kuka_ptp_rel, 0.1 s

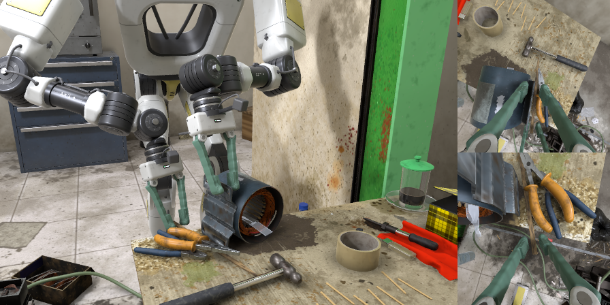R joints 62 31 -69 100 -31 -58 -100, 501 -127 11, 38 15 -91, 39 -92 1, 24. L joints 68 -6 -55 79 0 -91 -106, 627 -44 147, 41 8 -91, 33 -94 7, 26. Torso joints 281. Camera 1376 -292 486, -90 31 -32, 33 95 0

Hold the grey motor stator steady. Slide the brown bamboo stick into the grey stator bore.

; hold
